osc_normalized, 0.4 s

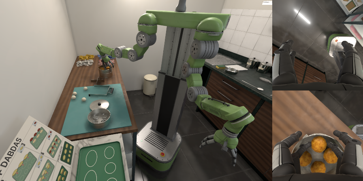R -46 -777 98, -37 -2 -93, -6 100 0, 86, tips 19 -51 147, 18 51 147, -18 33 147, -18 -26 147. L 343 452 84, 0 0 -100, 0 -100 0, 126, tips 18 74 147, 18 -74 147, -18 -74 147, -18 74 147. Base. Camera 927 346 708, -68 -50 -54, -61 79 3

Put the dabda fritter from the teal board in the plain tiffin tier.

[0.000, 0.001, -0.040, 0.000, 0.000, 0.000, -0.36, 0.000, 0.000, 0.000, 0.000, 0.000, 0.000, 0.000, 0.000, 0.000, 0.000, 0.000, 0.000, 0.000, 0.000, 0.000, 0.000, 0.000, 0.000, -1.00, 0.000, 0.000, 0.000, 0.000, 0.000, 0.000, 0.000, 0.000, 0.000, 0.000, 0.000, 0.000, 0.000, 0.000, 0.000]
